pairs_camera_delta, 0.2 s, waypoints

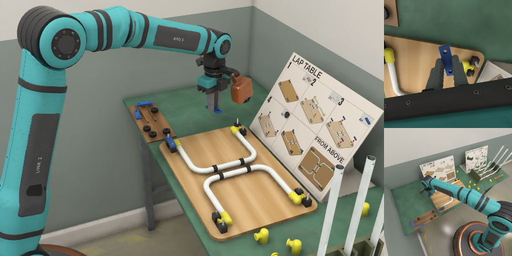R 73 -73 1488, 1 84 54, 71 -39 59, 17. Camera 1546, -1 -84 -54

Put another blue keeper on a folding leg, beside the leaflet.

position x=+67 y=+13 z=-21 rotation rx=+0.2 ry=+16.5 rz=+10.3 grip=-17
